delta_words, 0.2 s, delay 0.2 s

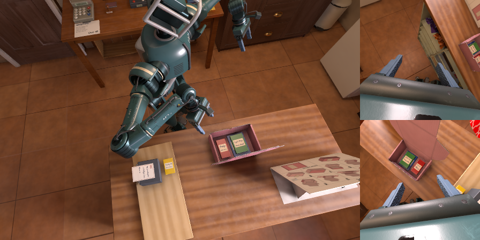R 103 812 329, 45 86 -23, -46 0 -89, 84. L 341 812 794, 44 87 -23, -46 0 -89, 88. Base. Camera 1984, -2 92 39, 100 2 0

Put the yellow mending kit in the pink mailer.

R right 1 tipaway 0 L right 1 tipaway 0 B543553381
